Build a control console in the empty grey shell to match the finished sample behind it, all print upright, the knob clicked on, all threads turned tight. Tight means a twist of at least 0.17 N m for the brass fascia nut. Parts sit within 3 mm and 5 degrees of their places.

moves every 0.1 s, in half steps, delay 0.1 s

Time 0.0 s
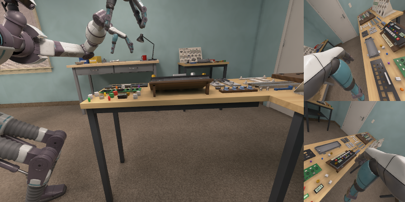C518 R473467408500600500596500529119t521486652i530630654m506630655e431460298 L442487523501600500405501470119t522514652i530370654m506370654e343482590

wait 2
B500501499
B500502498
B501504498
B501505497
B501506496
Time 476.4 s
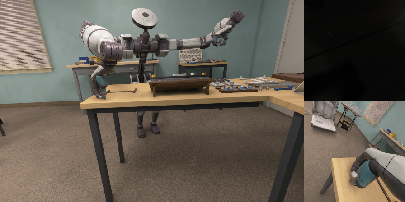C518 R425547430496600503427495568020t521536654i533576655m510577655e398457502 L646487580500600500600500499004t525459634i526425635m509446593e646471674

Rt500506498i500498499m499497498
Rt501517495i499494497m499492496
Rt503528491i498489496m499487495
Rt503530489i498487495m499486494
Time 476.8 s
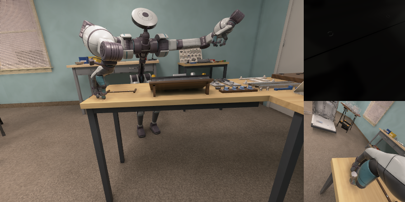C518 R425547430496600503427495568017t521538653i534575654m509575654e398457502 L646487580500600500600500499004t525459634i526425635m509446593e646471674

R500498500t503528490
R500488500t503528490m499486494
R500472500
R500448500500496500500
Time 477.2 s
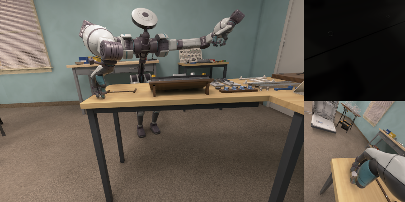C518 R425546430496600503427495568015t522539653i534574654m509575654e397457502 L646487580500600500600500499004t525459634i526425635m509446593e646471674

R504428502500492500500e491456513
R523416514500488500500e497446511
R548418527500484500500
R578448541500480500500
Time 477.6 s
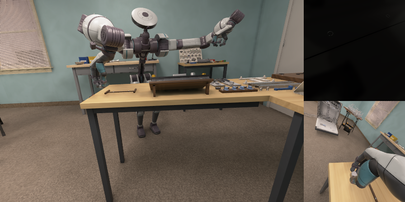C518 R429530432496600503422496562015t522539653i534574654m509575654e396448504 L646487580500600500600500499004t525459634i526425635m509446593e646471674

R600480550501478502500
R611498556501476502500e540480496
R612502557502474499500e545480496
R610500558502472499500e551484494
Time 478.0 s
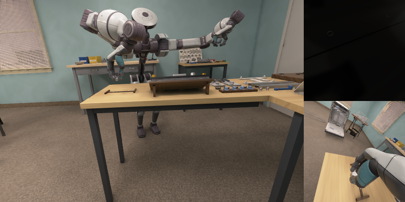C518 R450525443495600501412495548014t523540653i534573653m509576655e401442504 L646487580500600500600500499004t525459634i526425635m509446593e646471674

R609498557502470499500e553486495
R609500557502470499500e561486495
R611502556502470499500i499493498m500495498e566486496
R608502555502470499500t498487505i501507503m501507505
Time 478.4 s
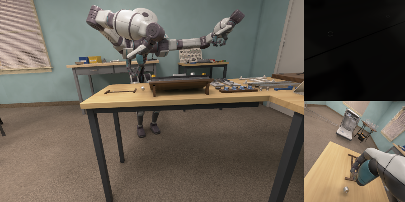C518 R471525454495600501405495529000t523555648i533567651m508564650e413438503 L646487580500600500600500499004t525459634i526425635m509446593e646471674

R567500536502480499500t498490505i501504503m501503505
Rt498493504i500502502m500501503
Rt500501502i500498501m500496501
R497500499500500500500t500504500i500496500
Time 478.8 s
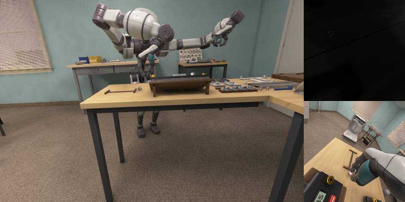C518 R486525461495600501401495515002t521546653i534571654m509567654e422437503 L647487580500600500600500499004t525459634i526425635m509446593e646471674

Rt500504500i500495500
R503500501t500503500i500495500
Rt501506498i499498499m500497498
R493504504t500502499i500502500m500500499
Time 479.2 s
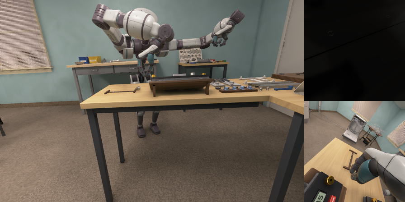C518 R486525461495600501401495515000t521550653i534566655m509565655e422437503 L647487580500600500600500499004t525459634i526425635m509446593e646471674

R485508514t500491500i501511500m500510500
R472514527t500480501i502518501m500515501
R459522540501500497500t500480501i500515500m500518500
R454530543i499511500m500514500
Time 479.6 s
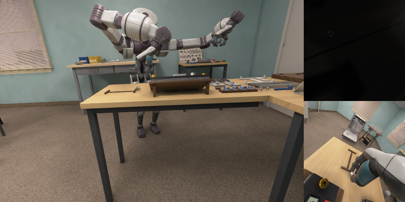C518 R482528466495600500401495515018t522539653i535579655m509575655e418437503 L647487580500600500600500499004t525459634i526425635m509446593e646471674

R458534538
R474530526
R492520510e497504499
R500510500
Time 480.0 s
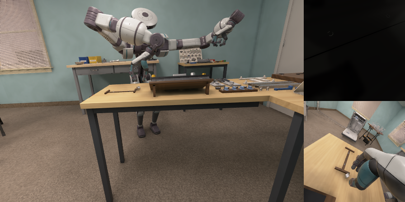C518 R475534473496600500401496515036t522530654i533586655m509586655e409439503 L646487580500600500600500499004t525459634i526425635m509446593e646471674

hold
hold
hold
Rt500497500i500504501m500498499
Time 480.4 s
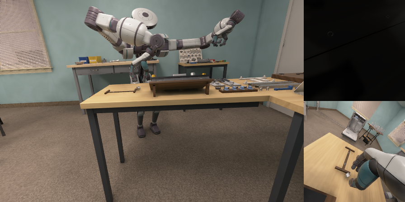C518 R475535472496600501401496515036t522530654i533586655m509586655e409439503 L646487580500600500600500499004t525459634i526425635m509446593e646471674

Rt500487502i498516503m498485489
Rt500473502i495529502m498474470
Rt500468500i491535498m499471449
Rt500469497i493528496m501484452
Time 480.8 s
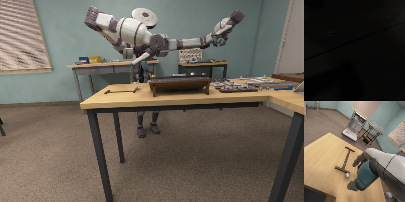C518 R475535472496600501401496515055t521512656i530609658m507565633e409439503 L646487580500600500600500499004t525459634i526425635m509446593e646471674

Rt500480496i493515496m501495471
Rm501500489
Rm500500497
Rt500504501i499500500
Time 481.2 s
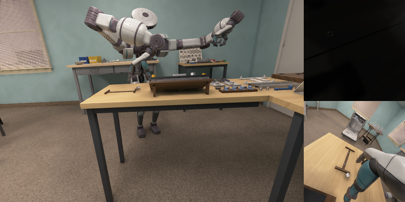C518 R475535472496600501401496515085t521487652i522629653m508555594e409439503 L646487580500600500600500499004t525459634i526425635m509446593e646471674

R498502501500496500500t500508501i500496501m500500499
R498502501500492500500t500511501i500493502
R498502501500488500500t500511500i500490501
R498502501500486500500t500510500i500490501
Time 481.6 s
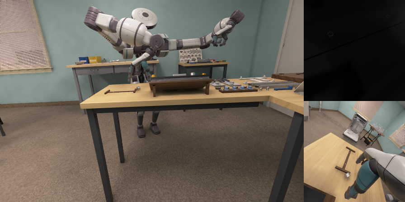C518 R475535473496600501401496512075t522495653i522625654m508555593e409439503 L646487580500600500600500499004t525459634i526425635m509446593e646471673

R498502501500486500500t500510500i500490500
R497502499500486500500t500511500i500490500
R498502501500486500500t500511500i500489500
R498502501500486500500t500512500i500489500
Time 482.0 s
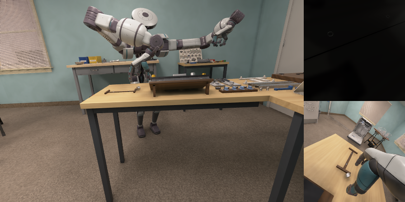C518 R474536473496600501400496500053t522509653i522610655m508555593e408439504 L646487580500600500600500499004t525459634i526425635m509446593e646471674

R497502499500486500500t500510500i500489500
R497502499498484501500t500510500i500489500
R497502502500484500500t500508500i500489500
R498502501499486498500t499508500i500489500
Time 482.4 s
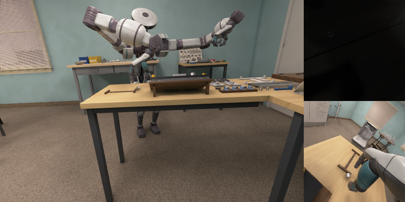C518 R474536473495600500401495488034t522522653i522597655m508555593e406438504 L646487580500600500600500499004t525459634i526425635m509446593e646471674

R498502501499486498500t500509500i501489500
R498502501500486500500t500509500i500495500e498490504
R498502501500486500500t500503500i500495500
R498500501500486500500t500503500i500496500
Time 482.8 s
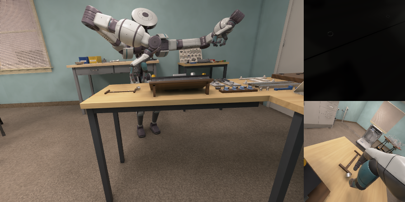C518 R473537473496600499403496478018t521532653i522586655m508554593e404437505 L646487580500600500600500499004t525459634i526425635m509446593e646471674

R497502499500486500500t500503499i500495499
R497502499500484500500t500499500i500499500
R498502501500484500500t500500499i500499500
R498500501498486501500t500508498i501491498m500500498
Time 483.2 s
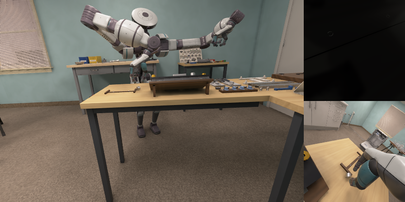C518 R473537473496600499406496466015t521533653i523582655m508554593e403436505 L646487580500600500600500499004t525459634i526425635m509446593e646471674

R498502501498486501500t500501500i500499500m500500501
R498502501500486500500t501505500i501495499m500500499
R498502501500486500500t500496501i499505501m500500501
R498502501499486498500t500498501
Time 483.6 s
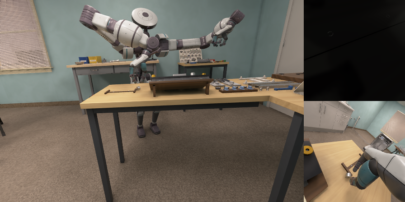C518 R473537473496600498410495457009t522537652i524578654m508554592e401436506 L646487580500600500600500499004t525459634i526425635m509446593e646471674

R498502501499486498500
R497500499500486500500
R497502499500484500500
R498502501500484500500e481506503
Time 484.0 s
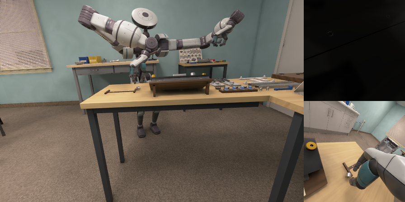C518 R472538473496600498415496447014t521534653i523582655m508554593e398436507 L646487580500600500600500499004t525459634i526425635m509446593e646471674

R498502501500486500500e477516500
R498502501500486500500e478522499
R496504500500486500500
R496504500500488500500
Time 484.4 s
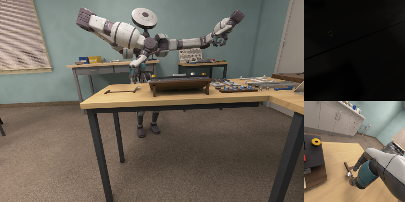C518 R472538473496600497422495438014t521534653i523582655m508554593e394438507 L646487580500600500600500499004t525459634i526425635m509446593e646471674

hold
R500500500500498500500
R500500500
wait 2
R501504494t500501500
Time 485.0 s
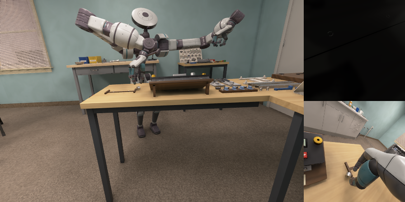C518 R471538473496600497425495434014t521534653i523582655m508554593e392439508 L646487580500600500600500499004t525459634i526425635m509446593e646471674

R503510489i500499500
R503518486
R501524487499500498500
R502524492
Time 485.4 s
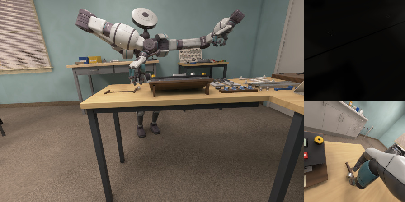C518 R472540472496600497425496434013t521535653i523581655m508554593e393440507 L646487580500600500600500499004t525459634i526425635m509446593e646471674

R501520497
R500514500
R500508500
hold
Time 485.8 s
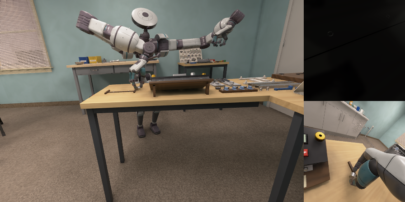C518 R472545470497600497425496434012t521535653i523581655m508554593e393443506 L646487580500600500600500499004t525459634i526425635m509446593e646471674

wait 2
Rt500504500i500498500
Rt500505500i500496500
Rt500505500
Rt500505500i501496500
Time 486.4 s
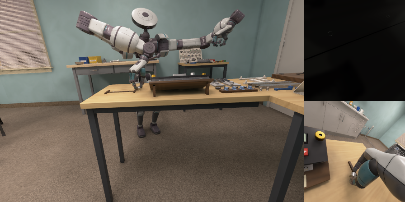C518 R472545470497600497425496434009t522538653i523579655m508554593e393443506 L646487580500600500600500499004t525459634i526425635m509446593e646471674

Rt500505500i501496500
Rt500505500i501496500
Rt500501500i499500500
R500502500t500506498i500495498m500500499
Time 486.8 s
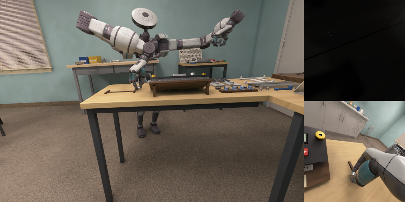C518 R472545470497600497425496434003t522542654i524576655m508554593e393443506 L646487580500600500600500499004t525459634i526425635m509446593e646471674

Rt501513495i502489496m500499496
Rt502517494i503485495
Rm500500496
Ri502485495m500500496
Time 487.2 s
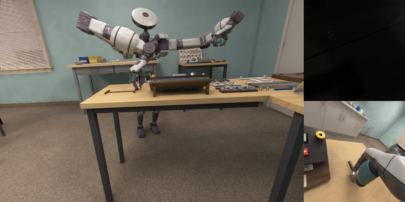C518 R472545470497600497425496434000t522544653i524575654m509554590e393443506 L646487580500600500600500499004t525459634i526425635m509446593e646471674

Rm500500496
Rm500500496
hold
R500496500t502515495m500500496
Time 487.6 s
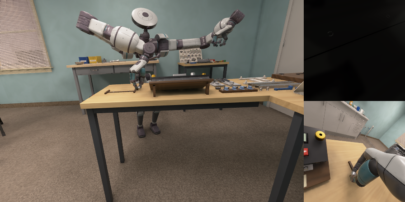C518 R472545470497600497425496434000t522544653i524574654m509554585e393443506 L646487580500600500600500499004t525459634i526425635m509446593e646471674

R500490500
R499484510m500500496
R498480523
R498484534m500501498
